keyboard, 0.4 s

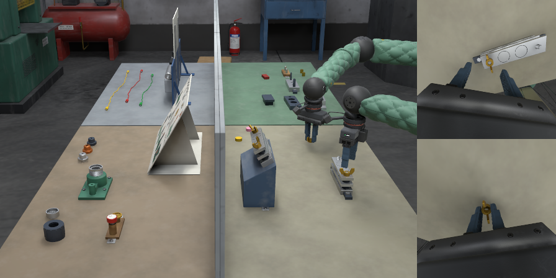R 406 806 1988, 0 100 0, -71 0 70, 20. L 456 727 1601, -3 100 1, 53 1 85, 65. Camera 1730, 0 38 93, 100 1 0

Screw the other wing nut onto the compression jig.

R> d16 r36 s74 e11 x11 L> a2 r16 s39 i3 q12 j8
